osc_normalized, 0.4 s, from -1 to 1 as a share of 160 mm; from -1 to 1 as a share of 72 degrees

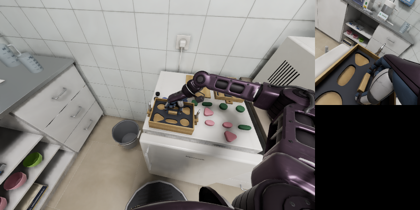R 445 -146 58, -22 8 -97, 34 94 0, 32, tips 13 8 104, 12 70 105, 5 36 60, -8 34 52, -19 33 47. Base. Camera 127 -16 509, 63 -11 -77, -17 -99 0

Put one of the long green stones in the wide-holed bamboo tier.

[-0.005, 0.004, 0.392, 0.000, 0.000, 0.000, 0.22, 0.000, 0.000, 0.000, 0.000, 0.000, 0.000, 0.000, 0.000, 0.000, 0.000, -0.001, 0.013, 0.000, 0.000, 0.000, 0.000, 0.000, 0.000]
